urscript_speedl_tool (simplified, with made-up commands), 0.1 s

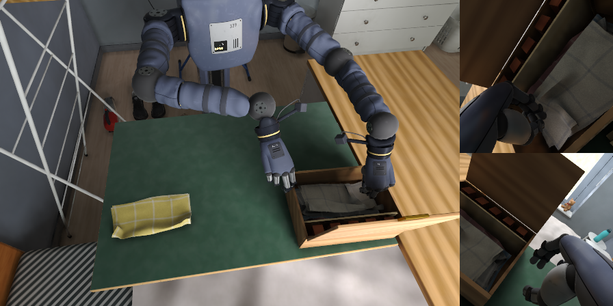R 155 652 370, 16 98 -8, 27 -12 -96, 35, tips 14 22 125, 24 72 125, 6 72 126, -10 40 66, -22 39 59. L 425 728 388, 21 96 17, 4 -18 98, 0, tips 15 -43 123, 24 -55 125, 6 -57 124, -10 -41 61, -21 -40 54. Base. Camera 799, 0 82 58, 100 0 0

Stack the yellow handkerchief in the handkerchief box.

right: speedl(in_tool([0.000, 0.000, 0.000, 0.00, 0.00, 0.00]), a=5)
right: rq_move(161)
right: set_thumb([0.000, 0.000, 0.000])
right: set_index([0.000, 0.000, 0.000])
right: set_middle([0.000, 0.000, 0.000])
right: set_ring([0.000, 0.000, 0.000])
right: set_little([0.000, 0.000, 0.000])
left: speedl(in_tool([0.029, 0.010, -0.112, 0.18, 0.34, -0.01]), a=5)
left: rq_move(201)
left: set_thumb([0.000, 0.000, 0.000])
left: set_index([-0.020, -0.003, -0.009])
left: set_middle([0.000, 0.000, 0.000])
left: set_ring([0.000, 0.000, 0.000])
left: set_little([0.000, 0.000, 0.000])
set_base([0.000, 0.000, 0.00])
